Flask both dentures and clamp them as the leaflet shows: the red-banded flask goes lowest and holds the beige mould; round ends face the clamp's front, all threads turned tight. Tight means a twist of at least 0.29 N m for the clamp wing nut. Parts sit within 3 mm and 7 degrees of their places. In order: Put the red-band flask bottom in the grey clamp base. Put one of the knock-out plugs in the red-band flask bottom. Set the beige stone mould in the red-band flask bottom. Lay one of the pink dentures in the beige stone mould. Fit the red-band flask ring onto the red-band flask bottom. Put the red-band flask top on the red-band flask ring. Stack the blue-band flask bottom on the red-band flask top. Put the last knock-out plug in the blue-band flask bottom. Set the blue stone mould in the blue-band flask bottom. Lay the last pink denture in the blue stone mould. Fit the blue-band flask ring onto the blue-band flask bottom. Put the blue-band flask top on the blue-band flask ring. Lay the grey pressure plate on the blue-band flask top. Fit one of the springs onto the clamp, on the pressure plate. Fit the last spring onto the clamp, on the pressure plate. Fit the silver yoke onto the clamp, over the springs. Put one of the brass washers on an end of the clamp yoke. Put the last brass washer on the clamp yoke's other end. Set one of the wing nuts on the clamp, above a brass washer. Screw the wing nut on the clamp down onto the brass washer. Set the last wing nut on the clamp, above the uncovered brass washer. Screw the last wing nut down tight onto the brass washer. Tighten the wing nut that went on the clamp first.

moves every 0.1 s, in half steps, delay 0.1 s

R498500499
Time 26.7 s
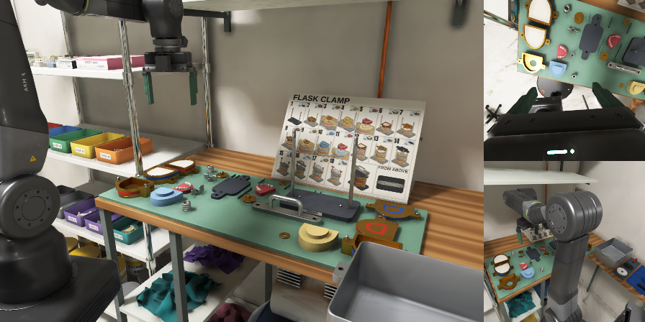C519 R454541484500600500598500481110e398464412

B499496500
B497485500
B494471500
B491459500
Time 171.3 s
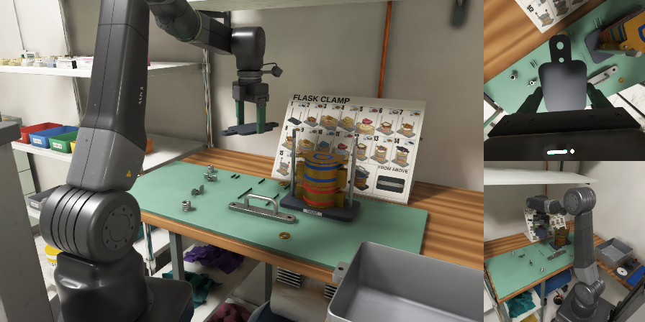C519 R508561493500600500552500414086e456473421

R593458443501564498500
R595470442501566498500
R595478442498568499500
R595486442498568499500
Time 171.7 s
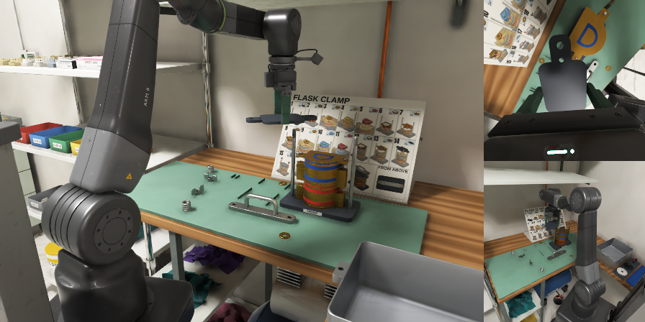C519 R528552481500600500504500400086e463473418

R589496446501566498500
R570500455501552498500
R548504468500536500500
R524510484500520500500
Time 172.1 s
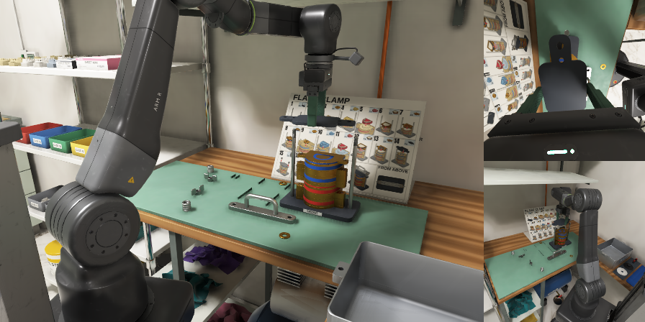C519 R548552470500600500458500409086e473476418

R504518495
R496512498
hold
R499492497501500498500
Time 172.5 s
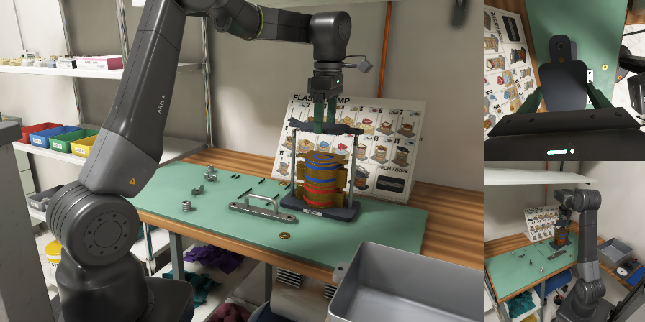C519 R551556468499600500450499413086e476477418

hold
R496494498
hold
R496498498
R496502498
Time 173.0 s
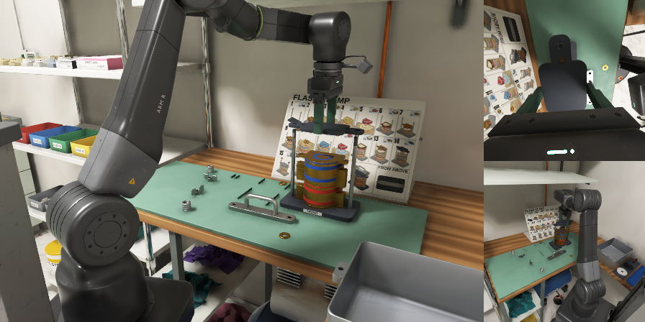C519 R551556468500600500450500413086e475477418

R496506498
R496506498
R497506497
R497506497
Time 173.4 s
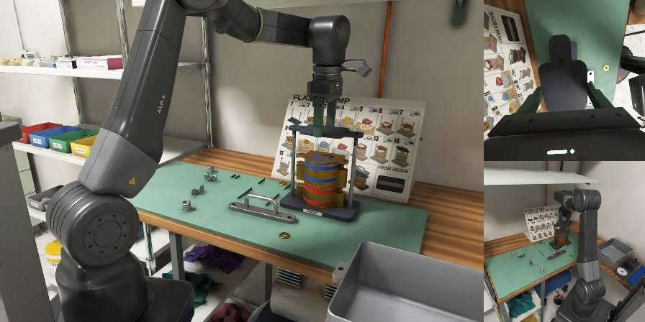C519 R551558468500600500450500413086e476477418

R499502497
R498496499
hold
hold
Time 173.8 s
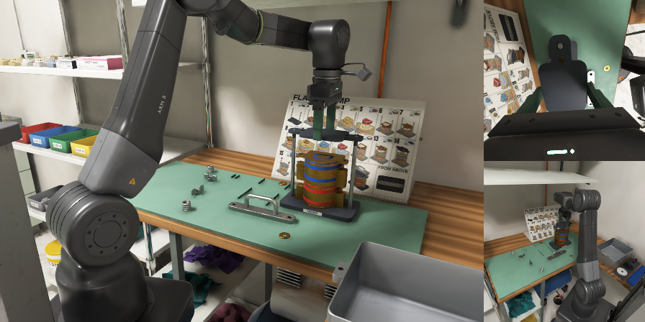C519 R551560468500600500450500413086e476478419

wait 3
R496492498
hold
hold
R496496498
R496510498
R497526497
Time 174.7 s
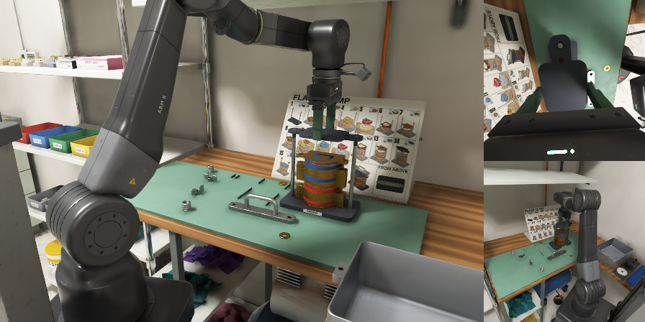C519 R551560468500600500450500413086e476478419

R497536497
R496538498
R496536498
R496530498
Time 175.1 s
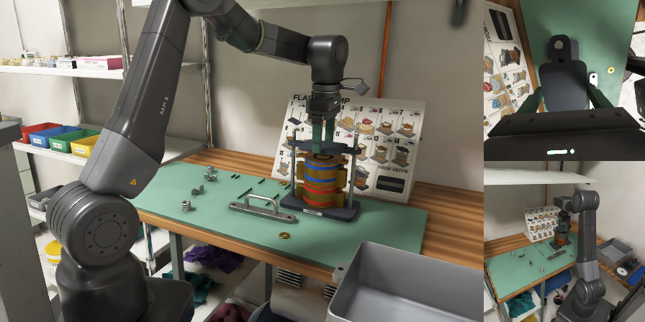C519 R551569468500600500450500413086e477479420

R497518497
R499508497
R498500499
hold
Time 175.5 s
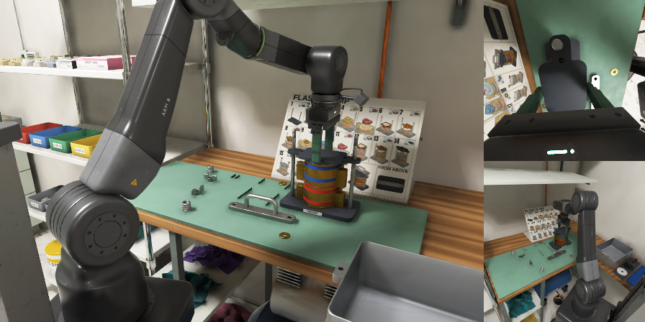C519 R551574468500600500450500413086e479480421

hold
R498500499500500500510
R498500499500500500509
hold
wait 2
